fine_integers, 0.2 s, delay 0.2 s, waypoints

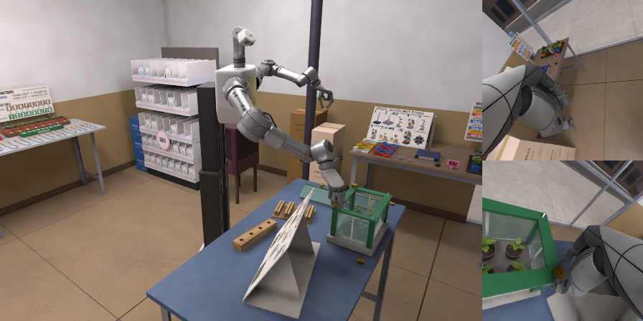R 560 -497 182, 0 1 -100, 49 -87 -1, 11, tips 15 31 134, 17 69 135, 7 47 80, -11 44 71. L 522 457 385, 0 0 -100, -98 -19 0, 18, tips 16 -34 134, 26 -68 135, 7 -68 135, -11 -44 71. Base. Camera 441 -1721 851, -21 91 -37, 98 21 -2
56039,-49726,18185,-30350,-7866,-28,1103,1532,3083,13402,1678,6950,13533,670,4662,7979,-1081,4355,7142,52224,45656,38500,24267,-19938,19,1754,1584,-3400,13402,2578,-6780,13502,689,-6769,13503,-1074,-4388,7141,0,0,0

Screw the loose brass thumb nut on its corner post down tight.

56036,-49744,18186,-30351,-7863,-31,0,1802,5594,12497,2076,4405,12555,670,4666,7684,-1081,4355,6842,52205,45620,38519,24268,-19935,17,1776,1572,-3386,13404,2576,-6782,13500,692,-6781,13509,-1076,-4385,7085,-6,-50,1
